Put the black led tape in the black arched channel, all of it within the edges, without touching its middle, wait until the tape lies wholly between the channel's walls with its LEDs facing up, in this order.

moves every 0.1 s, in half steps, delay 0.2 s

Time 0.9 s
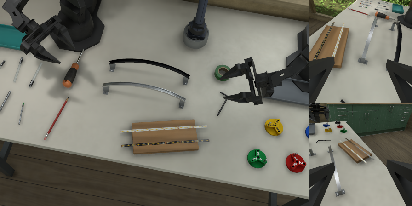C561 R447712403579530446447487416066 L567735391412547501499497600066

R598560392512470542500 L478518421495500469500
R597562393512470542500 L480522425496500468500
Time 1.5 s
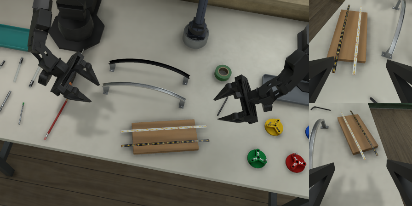C561 R469728379573562471474486405066 L563741375428569499496497600066

R576586415513470540500 L486548451496498470500
R570588425513472537497 L487550460498498472497
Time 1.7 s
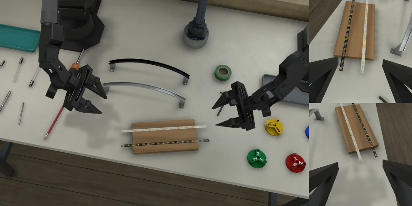C561 R475734372568571479482488402052 L562744370434576498495498600052

R558584439511474533500 L486546470495500475500
R547578451509478529500 L487540475497500479500
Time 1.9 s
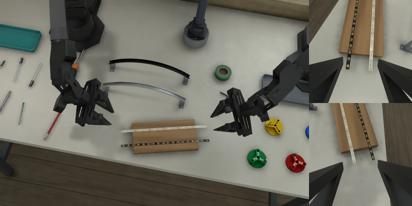C561 R481741365561578487491491401044 L562749366441581498494498600044

R534564463506482524500 L486530483496500483500
R525546474503486518500 L488518487498500487500
